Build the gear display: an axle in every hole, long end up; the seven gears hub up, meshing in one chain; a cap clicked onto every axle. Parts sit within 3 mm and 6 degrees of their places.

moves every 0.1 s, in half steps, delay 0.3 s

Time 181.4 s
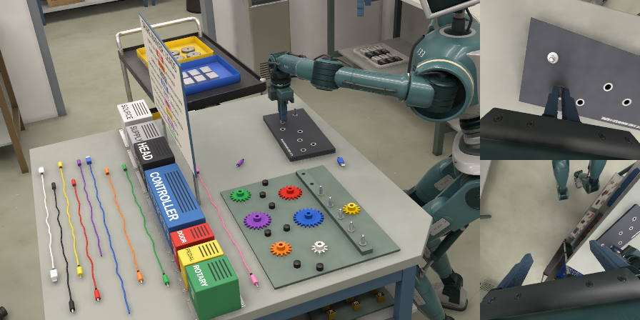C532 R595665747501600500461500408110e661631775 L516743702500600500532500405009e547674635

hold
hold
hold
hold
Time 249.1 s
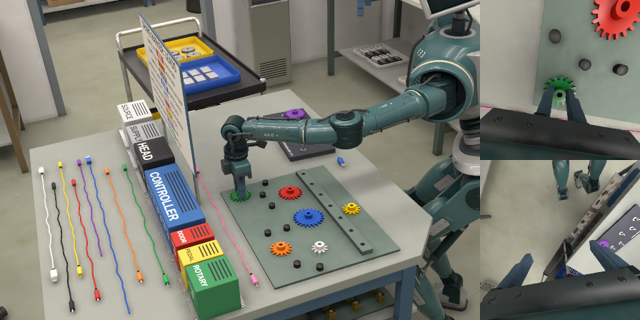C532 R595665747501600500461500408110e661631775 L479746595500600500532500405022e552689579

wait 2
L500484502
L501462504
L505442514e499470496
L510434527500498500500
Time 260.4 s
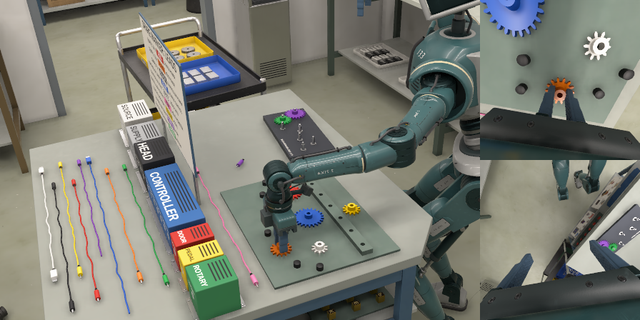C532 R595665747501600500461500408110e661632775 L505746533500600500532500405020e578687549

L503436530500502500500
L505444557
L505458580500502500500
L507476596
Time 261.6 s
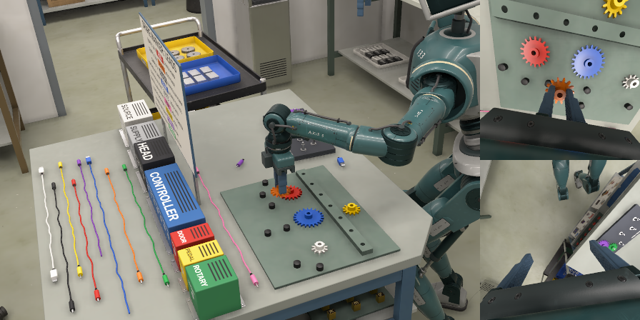C532 R595665747501600500461500408110e661632775 L508730577500600499528500404020e578685549

L507502607
L507502607502502499500
L508500609502504499500
L508500609500504500500
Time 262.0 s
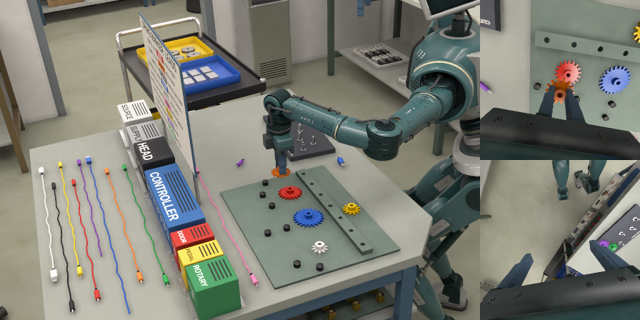C532 R595665747501600500461500408110e661632775 L509730600500600499526499403020e570685555

L509500607500504500500e457492557
L507500607
L507498607502502500500
L509500607502504500500
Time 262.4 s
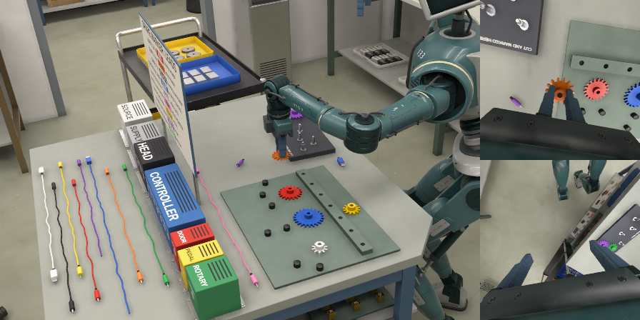C532 R595665747501600500461500408110e661632775 L511730624500600499523499403020e560685566

L507500607
L507500607500502500500
L509500607500504500500
L509500607e477494593
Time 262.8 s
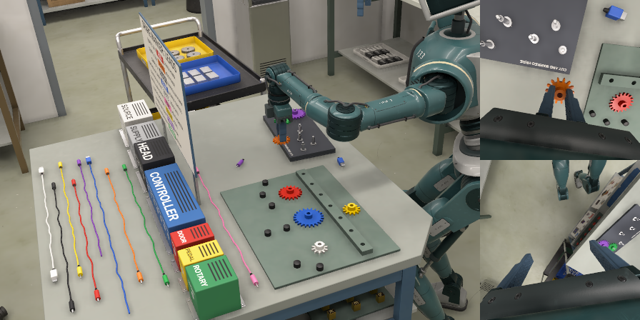C532 R595665747501600500461500408110e661632775 L513730647500600500521500402020e551684581

L507500607501502502500e483492593
Re500502500 L505504596501502502500e492494584
L505510580500504500500
L504514559500504500500
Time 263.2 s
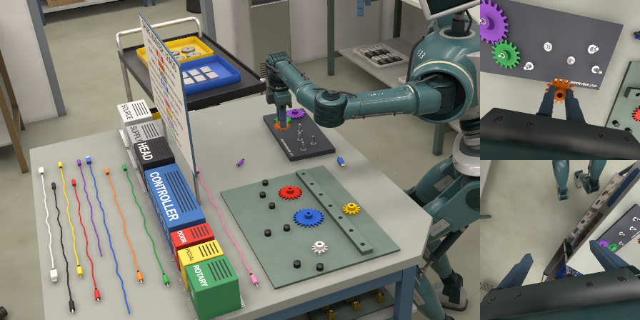C532 R595665747501600500461500408110e661631775 L514730671501600500519500402020e545684601

L503516540
L501520521502502500500
L500514508
L500508502
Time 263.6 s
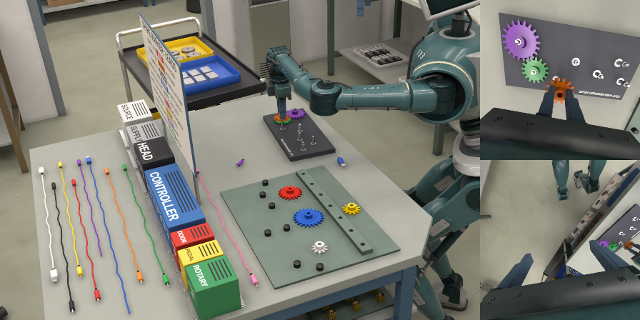C532 R595665747501600500461500408110e661632775 L515732687500600500517500401020e544683617

hold
hold
hold
hold
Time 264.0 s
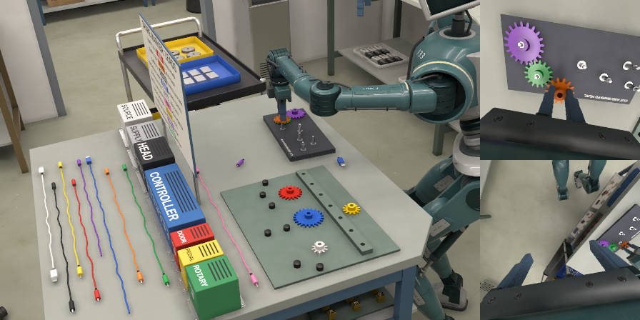C532 R595665747501600500461500408110e661632775 L515735689500600500516500401020e544685620

L500506498
L502512499500502500500
L502514499
L500514500
L500514500
L500514500
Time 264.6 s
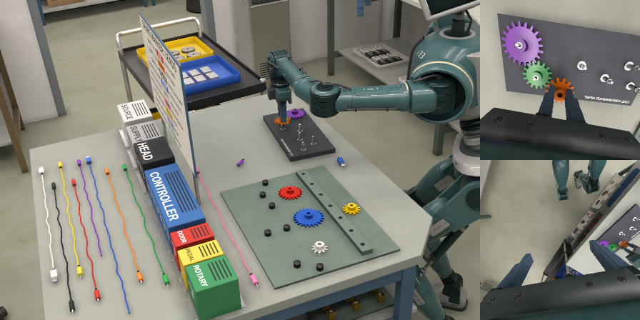C532 R595665747501600500461500408110e661632775 L515736688500600500516500401020e544686619

L500516500
L500518500
L500516500
L500512500
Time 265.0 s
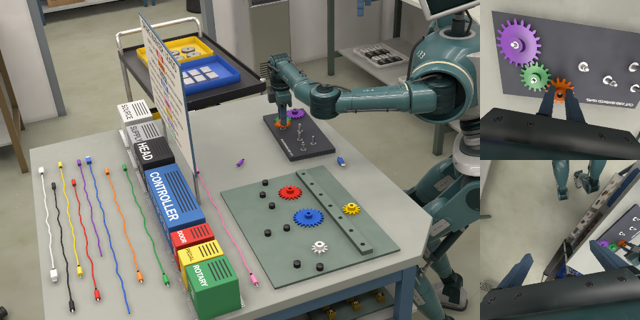C532 R595665747501600500461500408110e661632775 L515739688500600500515500401020e544687619

L500508500
hold
hold
L500500500500500500510
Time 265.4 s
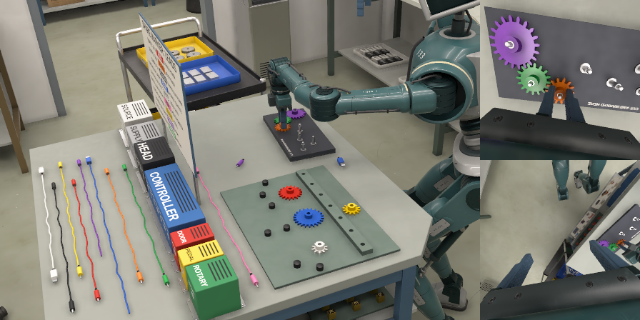C532 R595665747501600500461500408110e661632775 L515743688500600500515500401020e544689619

L500500500500500500509
hold
hold
hold
hold
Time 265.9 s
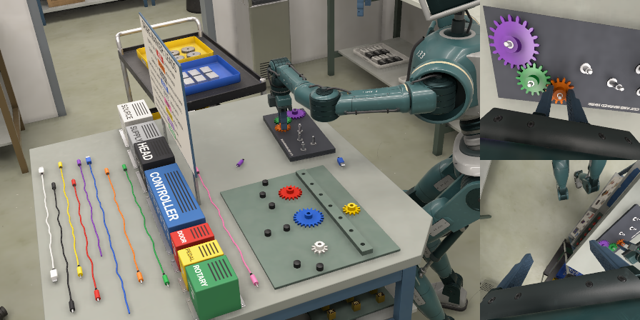C532 R595665747501600500461500408110e661632775 L515743688500600500515500401029e544689619

L500480500500500500507
L501462496
L501450478
L503450453500498500500e499472454
L506464425500496500500e501480430
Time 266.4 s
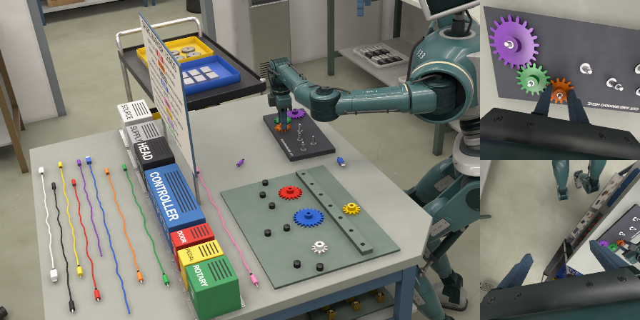C532 R594665747501600500461500408110e661632775 L515741688500600500515500401029e544689619

L507480405e508488407
Re500502498 L507494395500496500500
L508496391
L509500389499496498500
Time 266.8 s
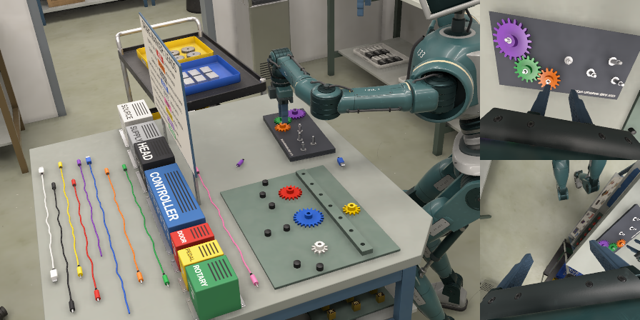C532 R595665747501600500461500408110e661631775 L516731679499600500517500401036e544684609

L509504389499496498500
L509500389
L509500389500496500500
L509500389
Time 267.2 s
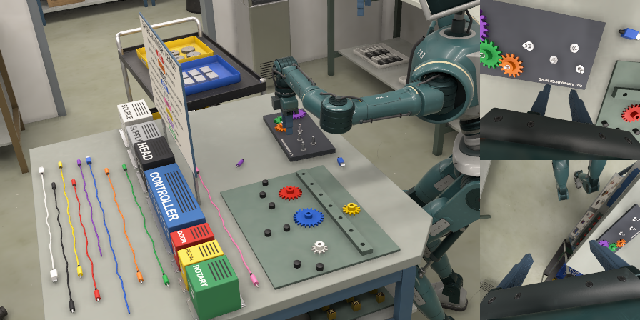C532 R595665747501600500461500408110e661631775 L518731655499600500519501402036e548683587

L508500391498496500500
L508500391499496498500
L507500388499496498500
L507500388500496500500
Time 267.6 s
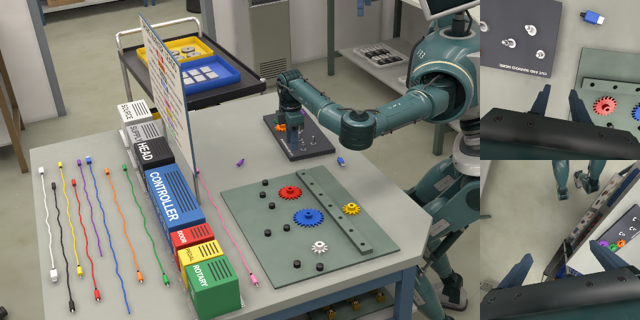C532 R595665747501600500461500408110e661632775 L520731631499600501522501402036e559685567

L508500391500496500500
L508500391498496500500
L507500388498496500500
L507502388
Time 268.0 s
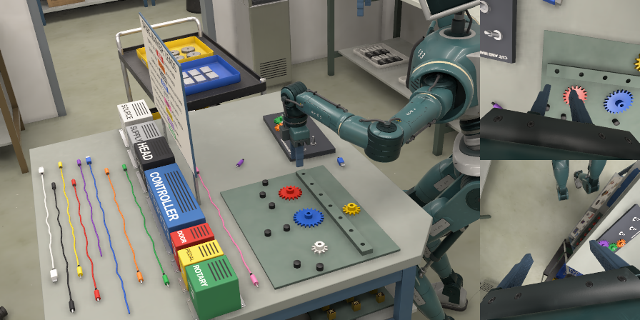C532 R595665747501600500461500408110e661632775 L522731607500600501525501403036e573685553

L508506393500496500500
L507512405
L505522421498496500500
L503530445498496500500
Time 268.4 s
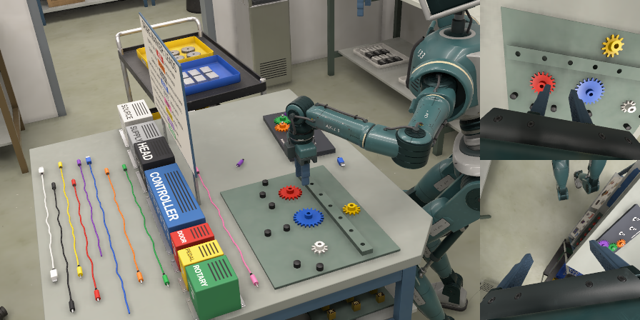C532 R595665747501600500461500408110e661632775 L524731583500600500527500404036e587685544

L502532467500496500500
L501526486
L501516496500498502500
L500508500
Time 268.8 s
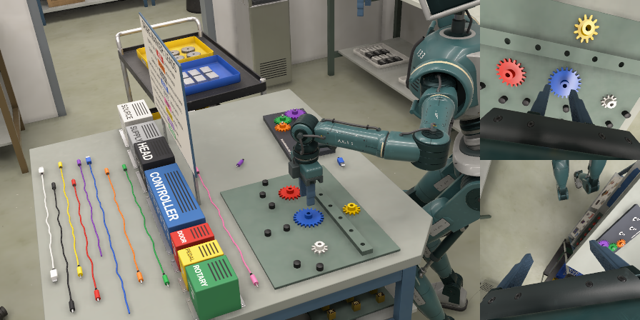C532 R595665747501600500461500408110e661632775 L525735566500600500530500405036e595685541

hold
hold
hold
hold
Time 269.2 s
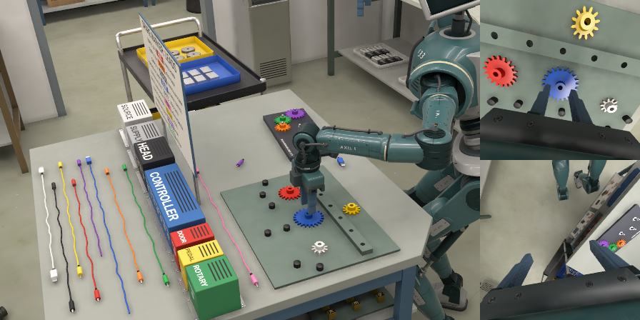C532 R595665747501600500461500408110e661631775 L525739564500600500532500405036e596684540

L500512500
L500524498
L500530498
L500526500
L500520500
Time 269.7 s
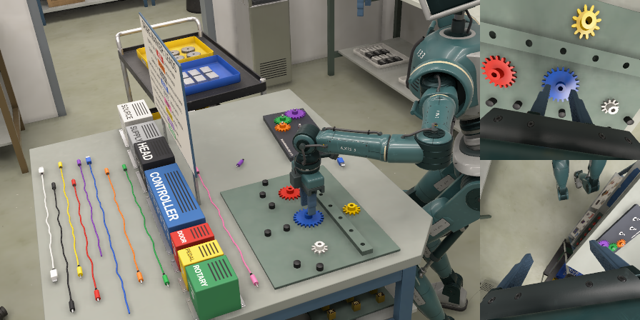C532 R595665747501600500461500408110e661631775 L525741564500600500531500405036e596684540

L500512500
L500506500
hold
hold
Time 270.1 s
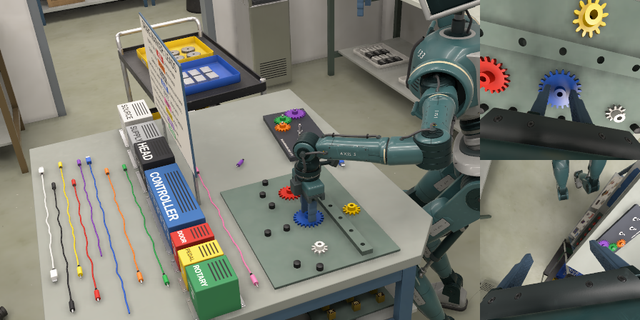C532 R595665747501600500461500408110e661631775 L525746563500600500532500405036e596684540

L500502502500500500464
hold
L500502502
hold
hold
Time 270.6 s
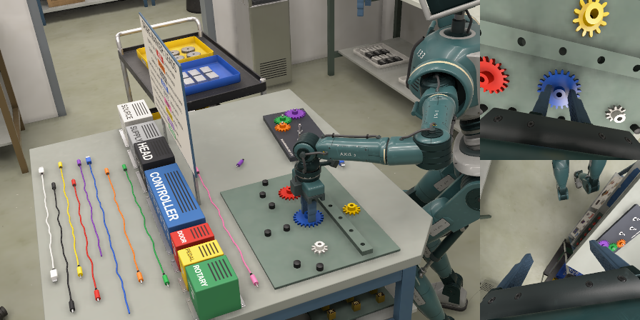C532 R595665747501600500461500408110e661631775 L525746563500600499532500405028e596684540

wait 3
L500484500e502506499
L501464502e502506499
L501444513
L501436529
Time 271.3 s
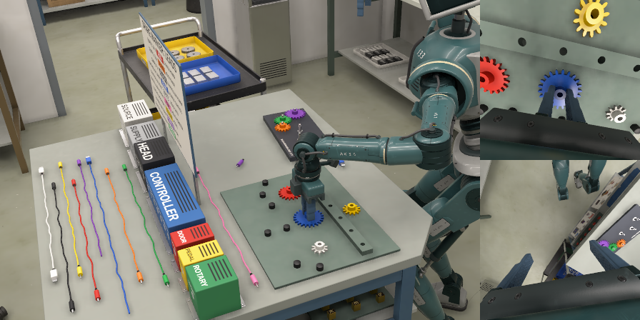C532 R595665747501600500461500408110e661631775 L525746564500600499531500405021e596684540

L501444556500502498500
L503458579500504498500
L503476596
L505492604500502500500
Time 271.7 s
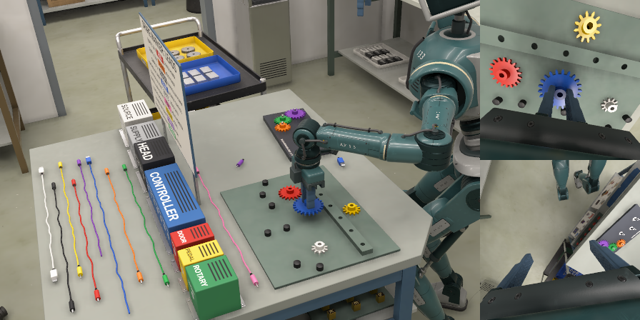C532 R595665747501600500461500408110e661632775 L526736567499600500532500405021e596685541

L505500606500504500500
L505500606e443496531
Re501494502 L505500606e440492537
L505500606502502500500e440496543
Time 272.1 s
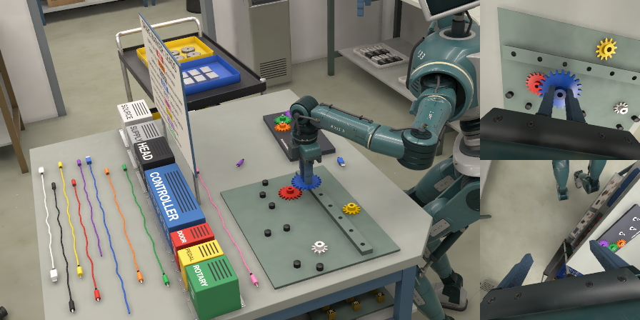C532 R595665747501600500461500408110e661632775 L526730586500600500530500404021e587685544

L503500606502504500500e438500551
L505500606500504498500e434498558
L505498606500504500500e434496566
L505500606e440494570
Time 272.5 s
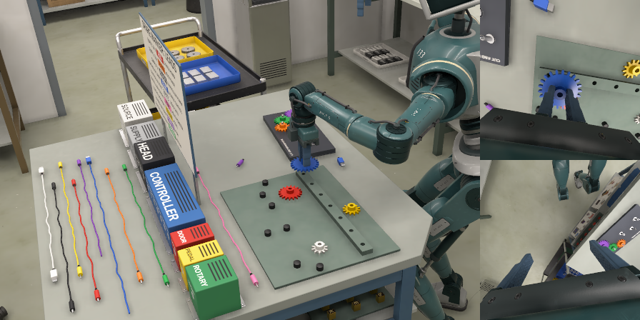C532 R595666747501600500461500408110e661631775 L527730609500600500528500404021e574685552

L503500606502502500500
L503500606502504500500
L505500606
L505500606500502500500
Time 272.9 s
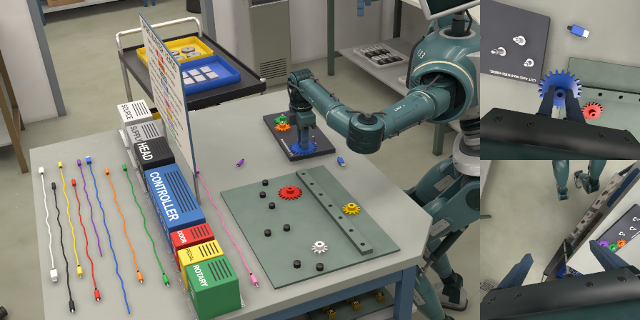C532 R595665747501600500461500408110e661631775 L528730630500600499525499403021e560684566

L503500606500502500500
L503500604502504500500
L504504594502504500500e480494582
L503508579
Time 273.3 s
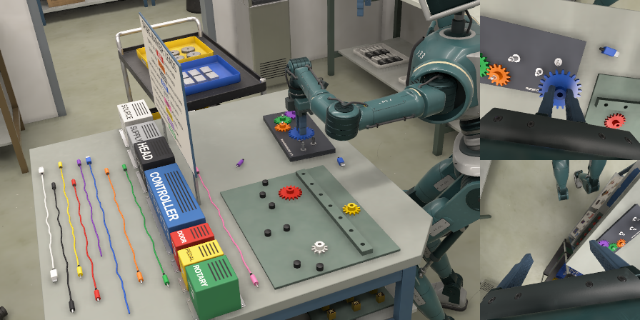C532 R595665747501600500461500408110e661631775 L529730656500600499523499403021e549684585

L502514558502502500500
L503520540502504500500
L501518521
L500514508
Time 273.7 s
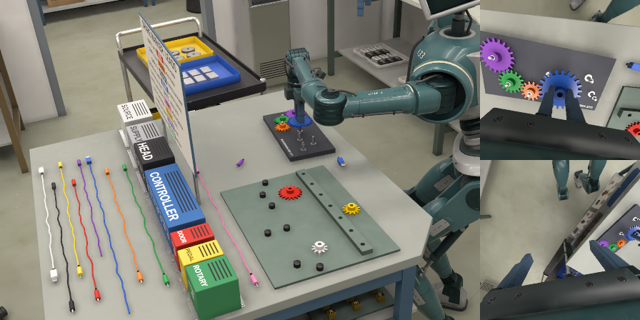C532 R595665747501600500461500408110e661631775 L529731676500600500521500402021e544683604

L500508502
hold
hold
hold
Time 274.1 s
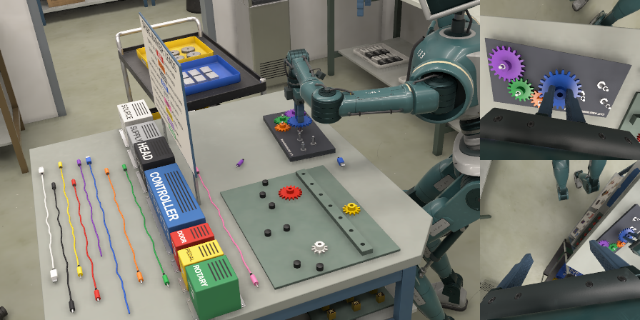C532 R595665747501600500461500408110e661631775 L529734682500600500520500402021e544685609

hold
L500506500500502500500
L502512500
L502514500
L500514500
L500514498
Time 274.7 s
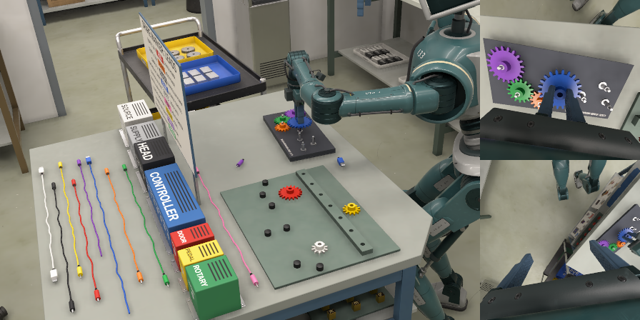C532 R595665747501600500461500408110e661631775 L529736682500600500519500402021e544686609

L500514498
L500516500
L500518500
L500516500
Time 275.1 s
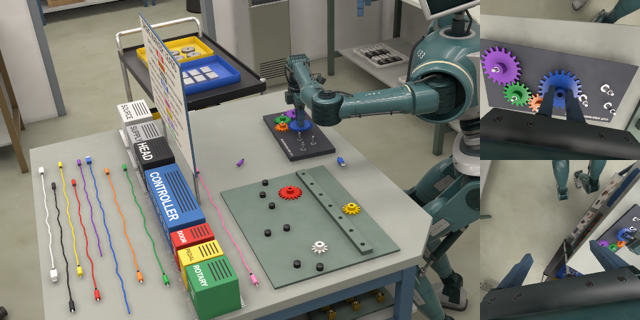C532 R595665747501600500461500408110e661631775 L530739682500600500519500402021e544687609

L500512500
L500508500
hold
hold
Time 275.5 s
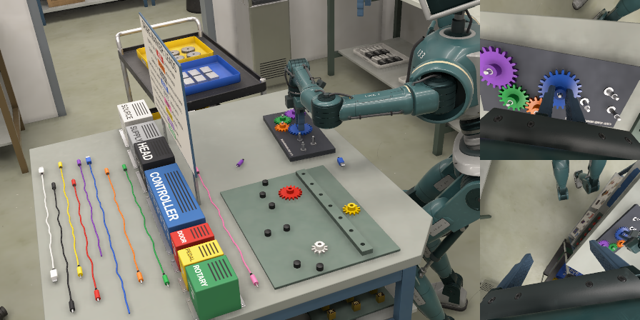C532 R595665747501600500461500408110e661631775 L530742682500600500519500402021e544689608

hold
hold
L500500500500500500510
L500500500500500500508
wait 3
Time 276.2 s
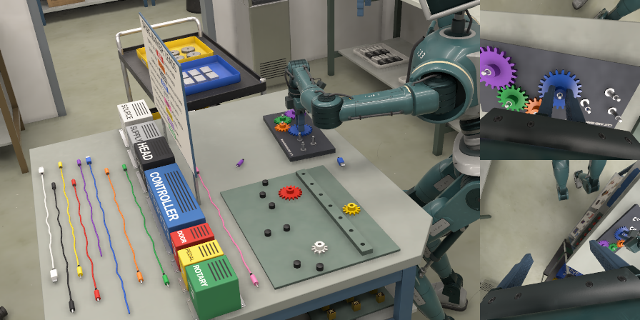C532 R595665747501600500461500408110e661631775 L530743682500600500519500402021e544689609

hold
L500482500500500500507
L500464498
L504452483
L508452461
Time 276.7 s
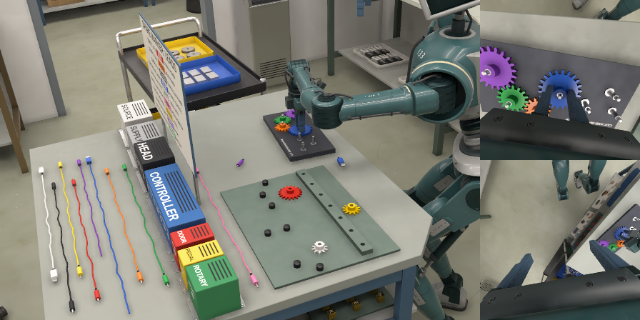C532 R595665747501600500461500408110e661631775 L530743682500600500519500402029e544689609

L514462433500498500500e510480434
L519478414498496500500e516488417
L521490404e524492409
L522498400500498498500
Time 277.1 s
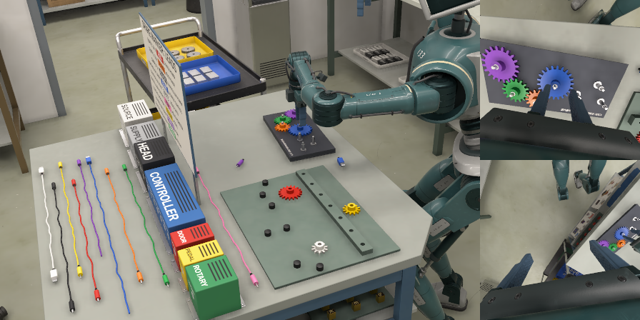C532 R595665748501600500461500408110e661631775 L530734678500600501519501402036e544686605

L523500399500496498500
L525500399
L525502399498498500500
L523502399498498500500
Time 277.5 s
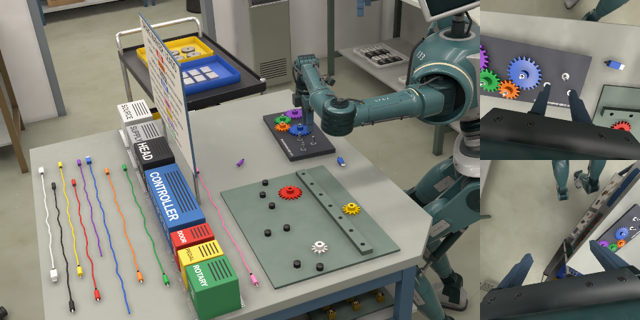C532 R595666748501600500461500408110e661632774 L535731658500600500521501402036e549684585

L521500398498496500500
L523500399e577496422
L522500400500498500500
L522500400500496500500
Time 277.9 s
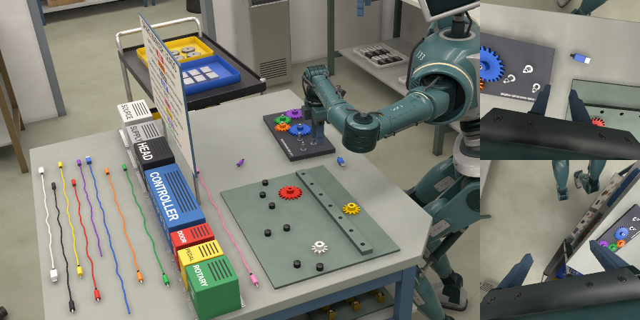C532 R595665747501600500461500408110e661632774 L540731636500600500523501403036e561685565

L523502399
L522500400
L522500400498498500500
L520500400498496500500
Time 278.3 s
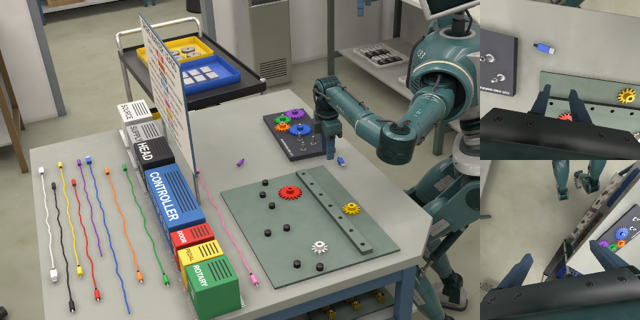C532 R595666747501600500461500408110e661631775 L545731614499600501526501403036e580685548

L520502400500496500500e597504474
L522506402500496500500e593508484
L519514412e579504490
L516522428498498500500e559500496
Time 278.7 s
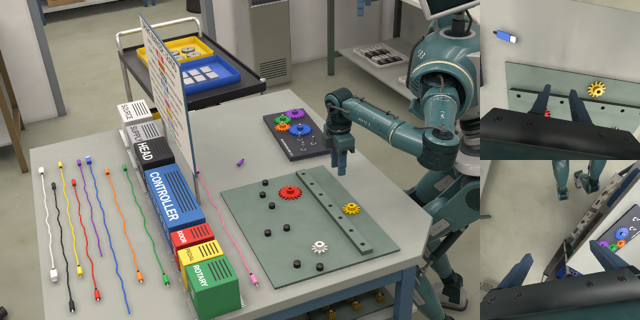C532 R595665747501600500461500408110e661631775 L550731592500600500527500404036e602685539

L510530451498496500500e538500497
L507532473
L503524488500498500500
L501516496500498500500
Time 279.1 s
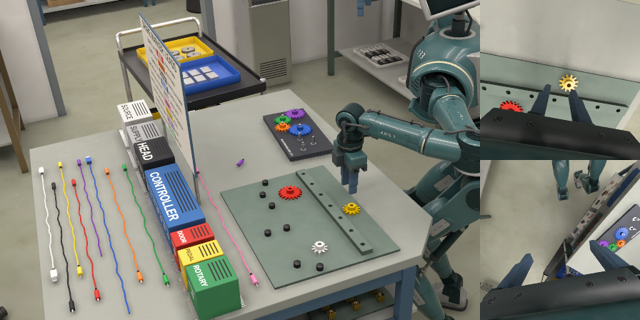C532 R595665747501600500461500408110e661631775 L555734573500600500529501404036e619685536

hold
hold
hold
hold
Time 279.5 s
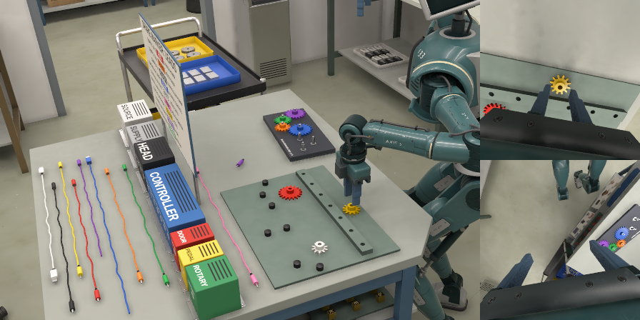C532 R595665747501600500461500408110e661631775 L555739569500600500531500405036e623685536

hold
L500512502
L500524502
L500528500
L500528500
L500520500
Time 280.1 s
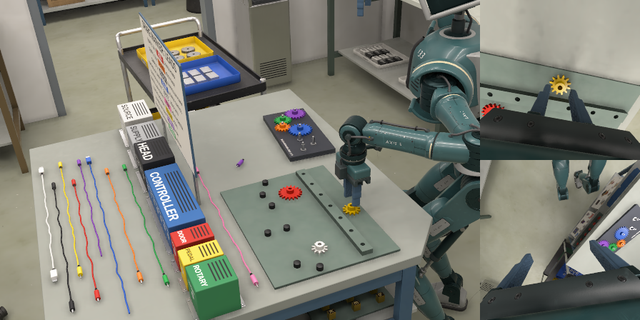C532 R595665747501600500461500408110e661631775 L555740569500600500531500405036e623685536

L500512500
hold
L500502500
L500502500500500500464
